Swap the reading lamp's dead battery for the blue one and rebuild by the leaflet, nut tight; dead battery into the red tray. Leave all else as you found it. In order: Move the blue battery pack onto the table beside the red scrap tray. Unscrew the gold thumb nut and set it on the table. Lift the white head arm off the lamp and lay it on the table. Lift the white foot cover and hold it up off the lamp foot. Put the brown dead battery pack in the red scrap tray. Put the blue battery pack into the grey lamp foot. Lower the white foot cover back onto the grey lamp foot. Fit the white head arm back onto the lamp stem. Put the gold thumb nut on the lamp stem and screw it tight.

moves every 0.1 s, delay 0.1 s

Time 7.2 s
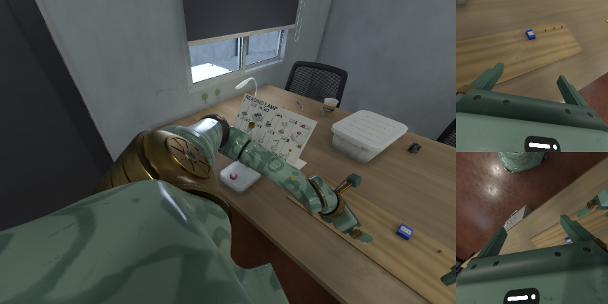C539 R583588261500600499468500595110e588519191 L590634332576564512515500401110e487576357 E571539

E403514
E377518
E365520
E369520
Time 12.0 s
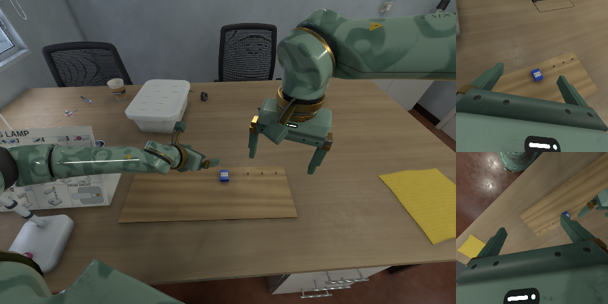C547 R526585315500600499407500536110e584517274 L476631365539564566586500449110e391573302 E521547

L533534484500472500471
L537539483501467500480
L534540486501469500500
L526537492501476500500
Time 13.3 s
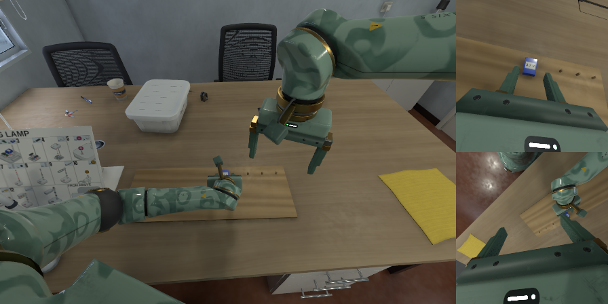C547 R526585315500600499407500536110e584517274 L493658362497564577600500504050e429604299 E521547

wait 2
L500511508
L499523517500499500500
L498528522
L498525521500499499497
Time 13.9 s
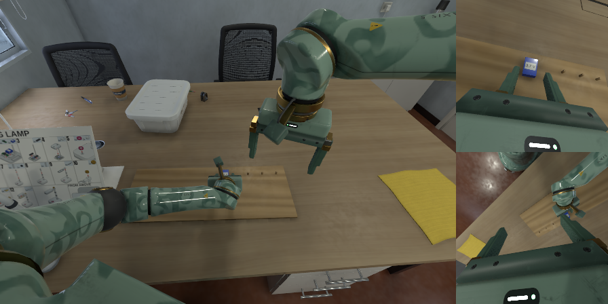C547 R526585315500600499407500536110e584517274 L493663365496564577600500505050e432604299 E521547

L498519517
L499513512500500500500
L500508507
L500504505
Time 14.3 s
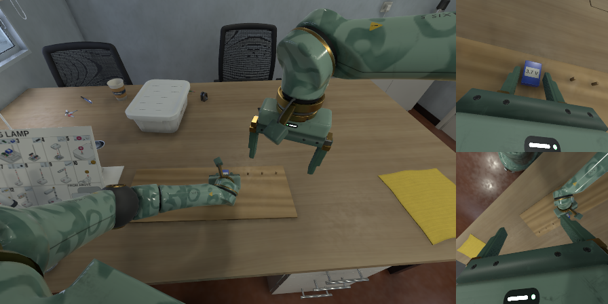C547 R526585315500600499407500536110e584517274 L493672372496564577600500506047e438603301 E521547

hold
hold
hold
L500500500500500500482
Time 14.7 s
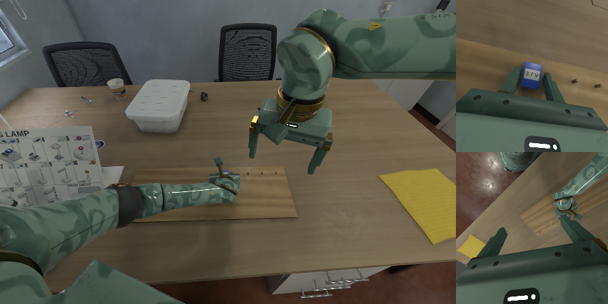C547 R526585315500600499407500536110e584517274 L493673373496564577600500506047e439603301 E521547

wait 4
L500499499500500500492
hold
hold
hold
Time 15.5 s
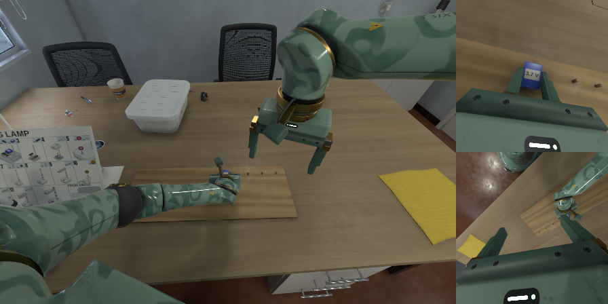C547 R526585315500600499407500536110e584517274 L493673373496564576600500506035e439603301 E521547

L499482500
L499463500500501500500
L496446501500505500500
L493437503500510500500e461477515
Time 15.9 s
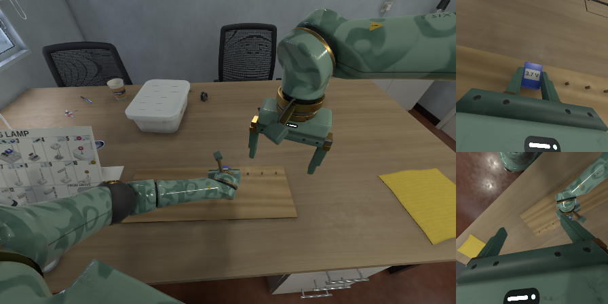C547 R526585315500600499407500536110e584517274 L493663373497565576600500504035e435602302 E521547

L491433505500514500500e456469517
L490432506500516500500
L489433506500516500500
L489432506500517501500
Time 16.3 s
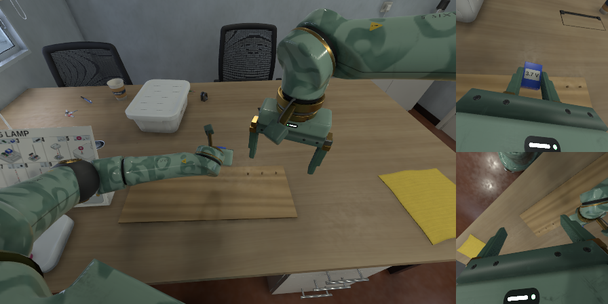C547 R526585315500600499407500536110e584517274 L489636376512564576599500484035e418591308 E521547

L489432506500517501500
L490432506500517500500
L490437505500515500500
L491444504500514500500
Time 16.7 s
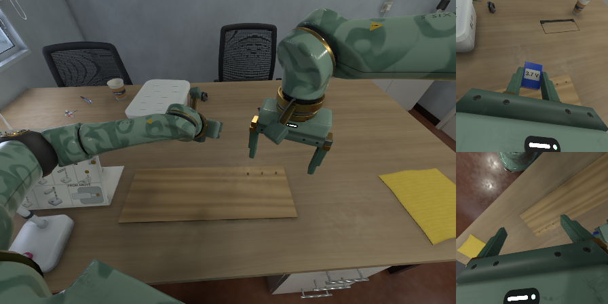C547 R526585315500600499407500536110e584517274 L485608378529564571592500462035e404574311 E521547

L494458503500510500500
L496472502500507500500
L498484501500504500500
L498490501
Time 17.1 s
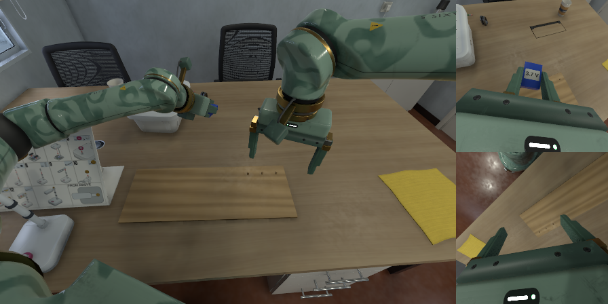C547 R526585315500600499407500536110e584517274 L483593379538564566587500450035e397564311 E521547

L499495500500501500500
L500498500
hold
hold
hold
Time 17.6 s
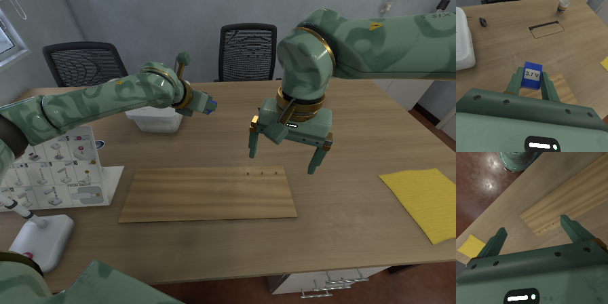C547 R526585315500600499407500536110e584517274 L482591380539565566586500449035e397562311 E521547

R499499499
R497500498499502502500
R494500497498505504500e501501500
R491499495497507505500e501499499
R488498494497509507500e500497499
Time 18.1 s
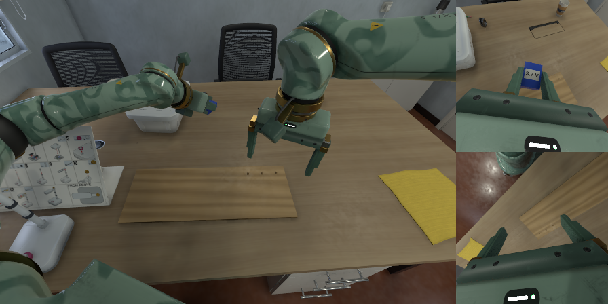C547 R524585314497600498408498540110e584517274 L482592380539565566586500449035e397562311 E521547

R485498492496512509500e502499499
R482497491494515511500e503499498
R478495491492518513500e502500499
R475492492490521514500e502500499
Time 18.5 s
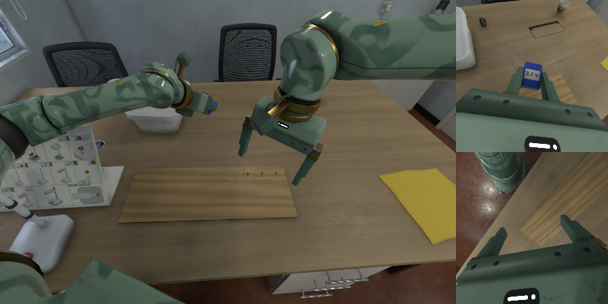C547 R517584311482598492418490557110e584516274 L482592380539565566586500449035e397562311 E521547

R472489492488524515500e504500498
R470486492486526517500e503500499
R469482494483529518500e504499498
R468478497480532518500e505499497
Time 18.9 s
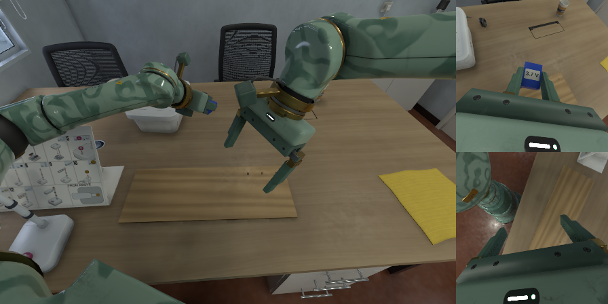C547 R506580308458589486446488583110e585516273 L482592380539565566586500449035e397563311 E521547

R468475501477535519500e504500498
R469471506474537520500e505499497
R472467512471539520500e506500497
R476464519467541521500e506500497
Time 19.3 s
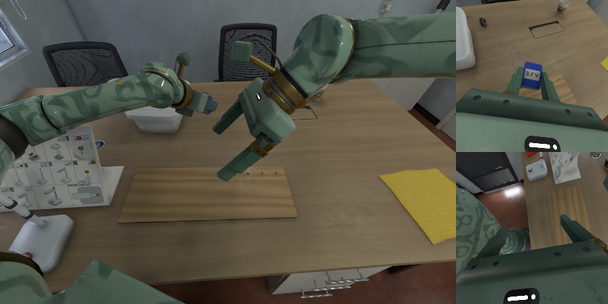C547 R493569310429570488495512599110e587515272 L482592380539565566586500449035e397562311 E521547

R480463525464542522500e506500497
R487464532460543523500e506500497
R494466537457543524500e506500497
R503470542455543525500
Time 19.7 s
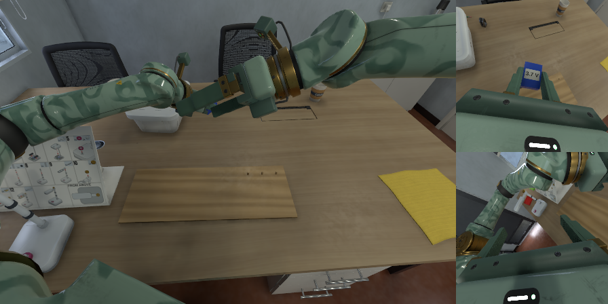C547 R485554321410543508536565566110e588515271 L482592380539565566586500449035e397562311 E521547

R512475546453543526500
R520483548451544527500
R527492547449544528500
R534501543449543529500
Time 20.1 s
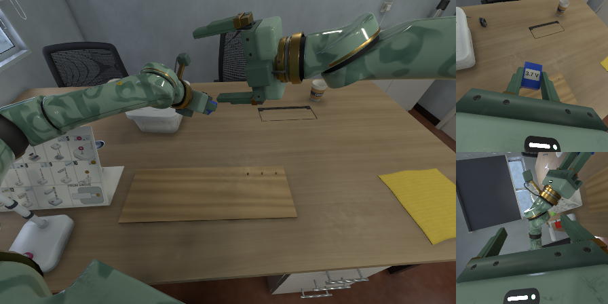C547 R491546340413526542522596486110e591515270 L482592380539565566586500449035e397563311 E521547

R540509538450543529500
R544518531450543530500
R546526523451544530500
R546532513452544529500
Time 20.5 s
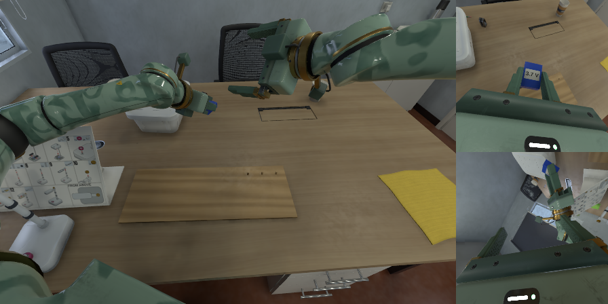C547 R507551355435535568458558430110e592513268 L482592380539565566586500449035e397562311 E521547

R546537503453544527500
R545541495455545526500
R545542488458545523500e504501498
R544541483462545520500e503502499
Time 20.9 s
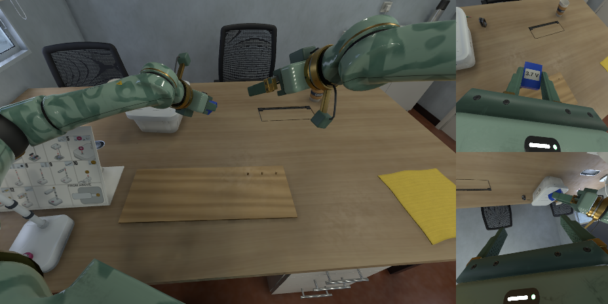C547 R526567356463562569409490460110e594513267 L482592380539565566586500449035e397562311 E521547

R542538479465544517500
R540534476469543515500
R536529474473542512500e500496498
R533525473475540509500e500498499
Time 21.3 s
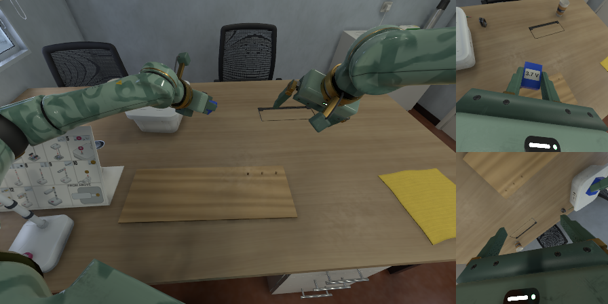C547 R543581347483585551412464531110e596512266 L482592380539565566586500449035e397562311 E521547

R529521473477538507500e500500500
R526517473480535505500e500498499
R522514473482532504500e500498499
R519511474484529503500e500498499
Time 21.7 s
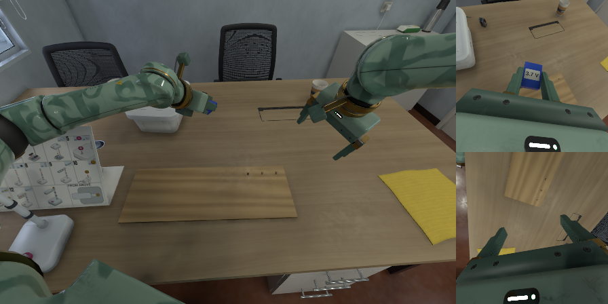C547 R555590336495596528446474580110e596512265 L482592380539565566586500449035e397562311 E521547

R515508477486526502500e500500500
R512506480488523501500e500500500
R510504482489520500500
R508503485491516500500
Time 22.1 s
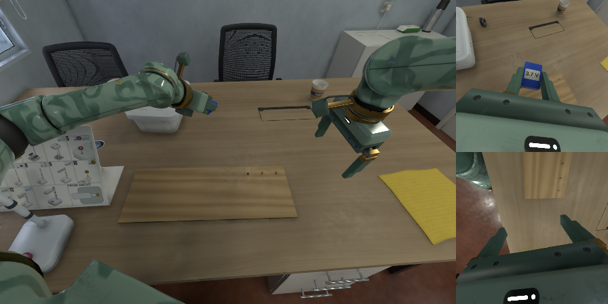C547 R561593327499600510480490597110e597511264 L482591380539565566586500449035e397562311 E521547

R506501488493512500500
R504501491495509500500
R502501494497506500500
R501500497
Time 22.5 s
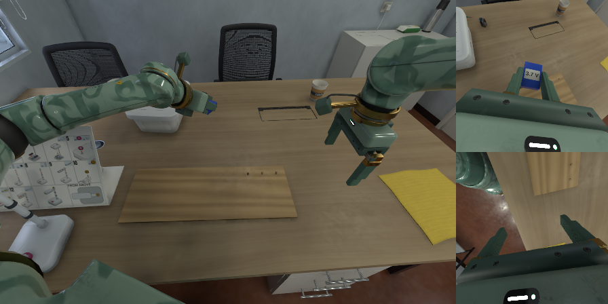C547 R563594322500600501496499600110e596510264 L482591380539565566586500449035e397562311 E521547

hold
hold
hold
E489503
E465512
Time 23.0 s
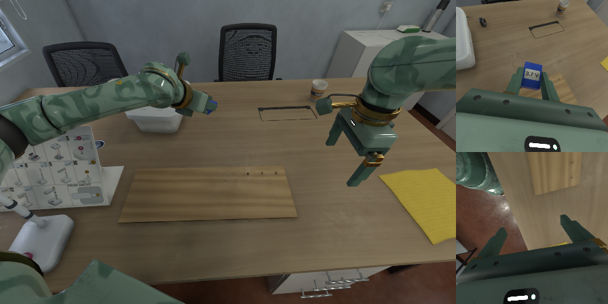C547 R563594322500600500497500600110e596510264 L482591380539565566586500449035e397562311 E521547

E437521
E421527
E427525
E452517
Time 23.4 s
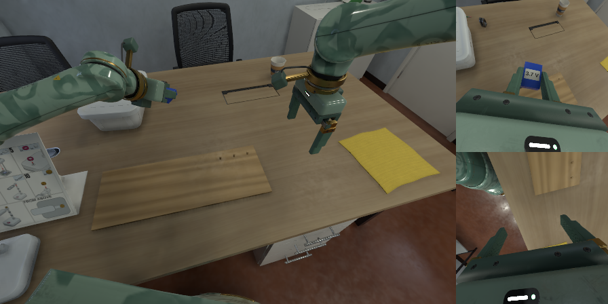C551 R539592335500600500474500596110e584508287 L447590372522565573596500471035e380561285 E507551

hold
hold
hold
hold
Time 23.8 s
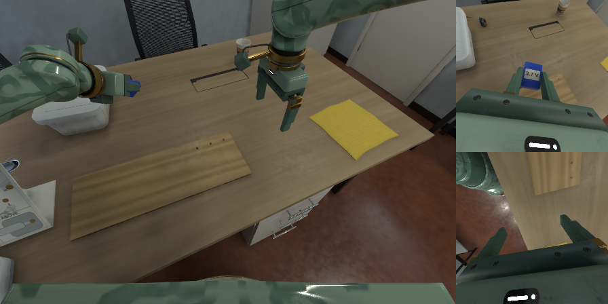C554 R526591340500600500462500593110e577507297 L429589365513565575598500482035e374560271 E500554

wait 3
B499503501
B498507503
B497511506
B496515509
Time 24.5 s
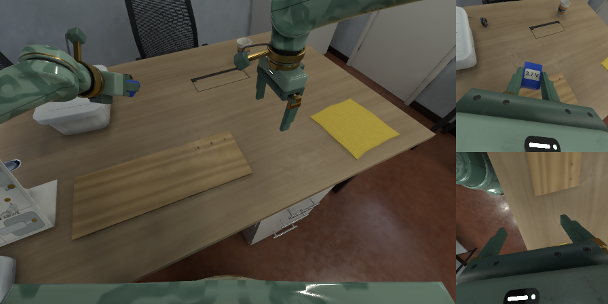C554 R525591340500600500462500592110e577507297 L429589365513565575598500483035e374560271 E500554

B494519511
B493523512
B492527514
B491531516
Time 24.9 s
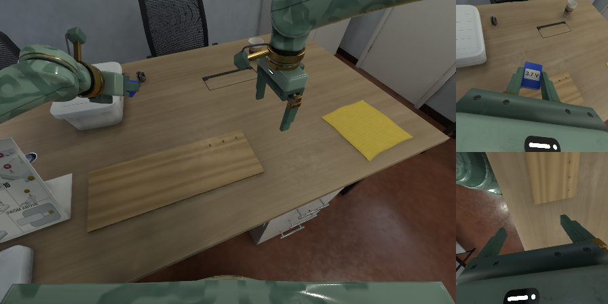C554 R525591340500600500462500592110e578507297 L429589365513565575598500483035e375560272 E500554

B490534518
B489537520
B488540521
B487543523
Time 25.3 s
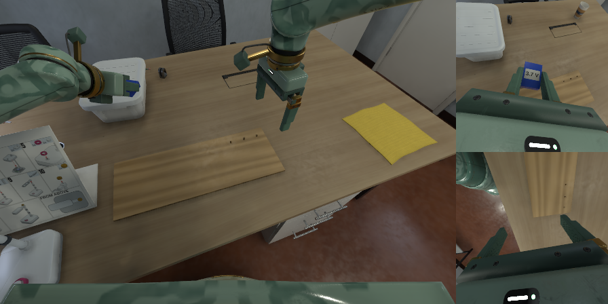C554 R525591340500600500462500592110e579507297 L429589365513565575598500483035e376560272 E500554

B486545524
B485547525
B485549525
B485550526
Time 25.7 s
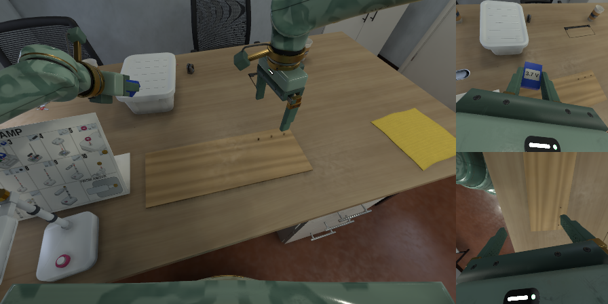C554 R525591340500600500462500592110e580507297 L429589365513565575598500483035e377560272 E500554

B484551527
B484551528
B484552528
B484552528
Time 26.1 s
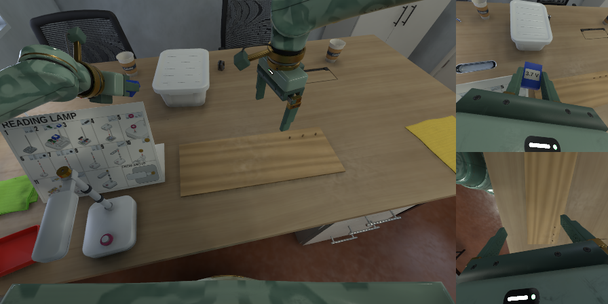C554 R525591340500600500462500592110e580507297 L429589365513565575598500483035e377560273 E500554

B484551527
B484550526
B485549526
B485548525
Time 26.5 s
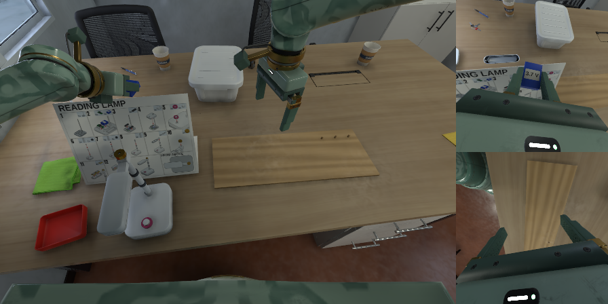C554 R525591340500600500462500592110e580507297 L429589365513565575598500482035e377560272 E500554

B486545525
B487543523
B488541522
B488539520
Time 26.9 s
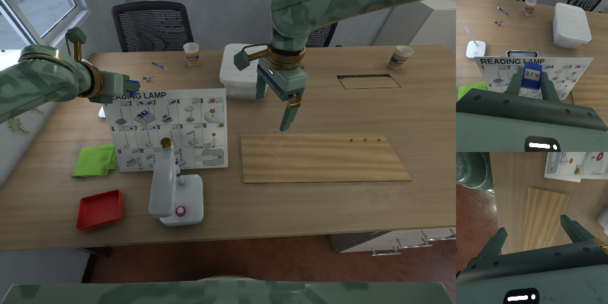C554 R525591340500600500462500592110e580507297 L429589365513565575598500482035e377560272 E500554

B489535519
B491532517
B492528515
B493524513
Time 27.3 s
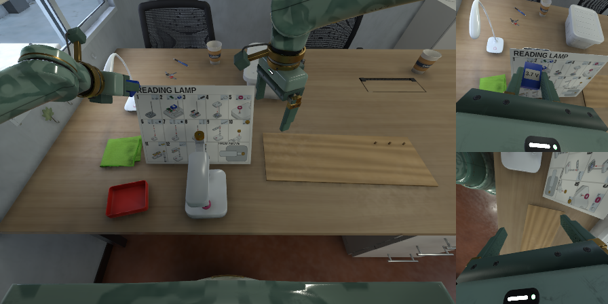C554 R525591340500600500462500592110e579507298 L429589365513564575598500482035e376560272 E500554

B494520511
B495517509
B496513506
B498508504
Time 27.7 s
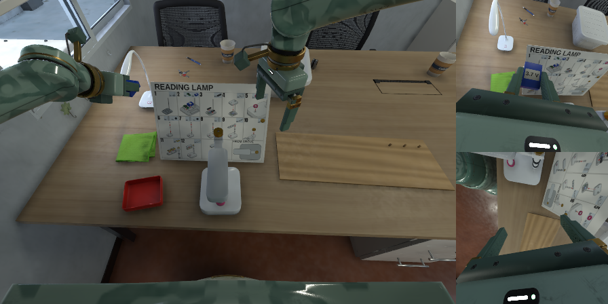C554 R525591340500600500462500592110e578507297 L429589365513565575598500483035e375560271 E500554

hold
hold
hold
hold
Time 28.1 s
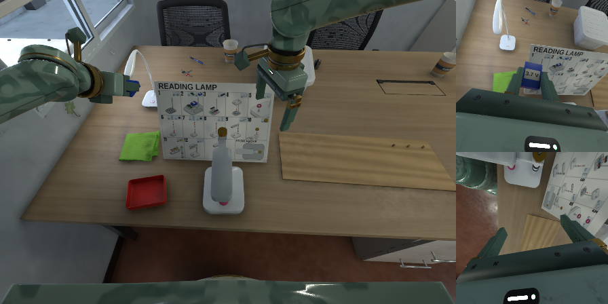C554 R525591340500600500462500592110e576507297 L429589365513565575598500483035e374560271 E500554

hold
hold
hold
L506514489500499500500
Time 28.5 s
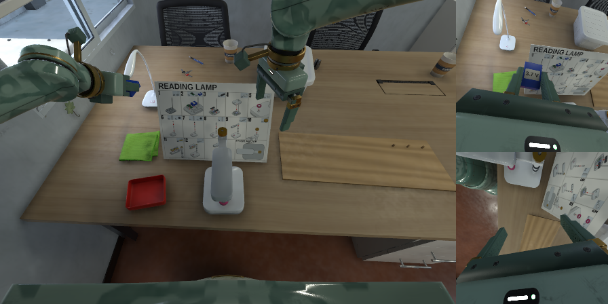C554 R525591340500600500462500592110e577507297 L429589365513565575598500483035e374560271 E500554

L512529478500498500500
L517540470500497500500
L519545467500497500500
L520548466500497499500
